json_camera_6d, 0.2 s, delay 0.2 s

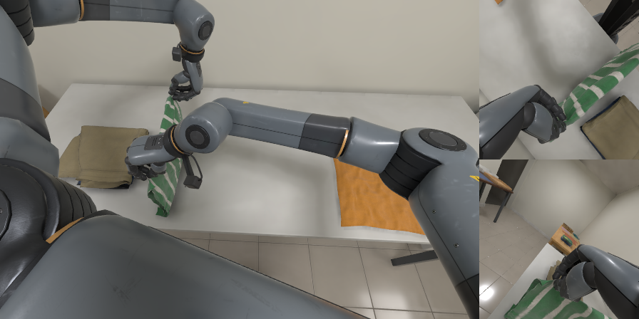R -214 35 493, -29 50 82, -96 -20 -21, 0, tips 16 45 121, 24 57 124, 6 57 124, -13 53 121. L -202 -206 645, -82 27 51, -57 -47 -68, 0, tips 17 -42 122, 24 -57 124, 6 -56 123, -13 -51 121. Base. Head 21 57. Camera 1487, 0 -54 -84
{"right": {"position": [-0.214, 0.035, 0.493], "rotation": [-0.057, 0.842, -0.536, -0.956, -0.201, -0.213], "gripper": 0.000, "thumb": [0.016, 0.045, 0.121], "index": [0.024, 0.057, 0.124], "middle": [0.006, 0.057, 0.124], "ring": [-0.013, 0.053, 0.121]}, "left": {"position": [-0.202, -0.206, 0.645], "rotation": [-0.057, 0.844, -0.533, -0.571, -0.465, -0.677], "gripper": 0.000, "thumb": [0.017, -0.042, 0.122], "index": [0.024, -0.057, 0.124], "middle": [0.006, -0.056, 0.123], "ring": [-0.013, -0.051, 0.121]}, "base": [0.000, 0.000, 0.000], "head": [0.361, 1.001]}

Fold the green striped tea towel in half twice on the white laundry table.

{"right": {"position": [-0.181, 0.045, 0.506], "rotation": [-0.050, 0.843, -0.536, -0.948, -0.209, -0.240], "gripper": 0.000, "thumb": [0.020, 0.064, 0.111], "index": [0.023, 0.043, 0.118], "middle": [0.006, 0.051, 0.121], "ring": [-0.013, 0.053, 0.121]}, "left": {"position": [-0.170, -0.196, 0.659], "rotation": [-0.057, 0.845, -0.532, -0.575, -0.463, -0.674], "gripper": 0.000, "thumb": [0.021, -0.065, 0.111], "index": [0.023, -0.041, 0.117], "middle": [0.006, -0.050, 0.121], "ring": [-0.013, -0.051, 0.121]}, "base": [0.000, 0.000, 0.000], "head": [0.360, 1.000]}
